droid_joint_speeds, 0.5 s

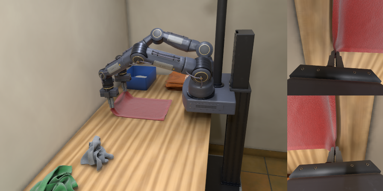R joints -1 74 17 53 -40 67 -60, 616 -92 72, -7 0 -100, 100 -3 -7, 3. L joints 4 70 13 56 -36 64 -71, 618 168 70, -7 0 -100, -100 3 7, 4. Torso joints 575. Base. Camera 6 1540 809, 25 -87 -41, -97 -25 -5

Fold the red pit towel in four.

[-0.01, -0.49, 0.02, 0.70, 0.02, -0.16, 0.24, 1.00, 0.01, -0.50, 0.06, 0.70, -0.04, -0.15, 0.22, 1.00, 0.000, 0.000, 0.000, 0.000]
